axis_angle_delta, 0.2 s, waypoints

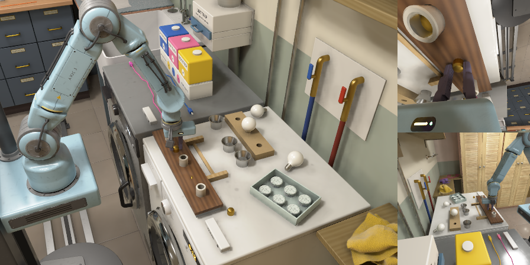R 458 -59 52, 0 0 -100, -98 21 0, 20. Base. Camera 134 -1005 883, 32 72 -61, 91 -41 0

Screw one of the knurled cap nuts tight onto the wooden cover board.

position: 0.1 0.3 0.1; rotation: 0.00 0.00 -1.00 14.6; gripper: 1.2
base: 0.0 0.1 0.0
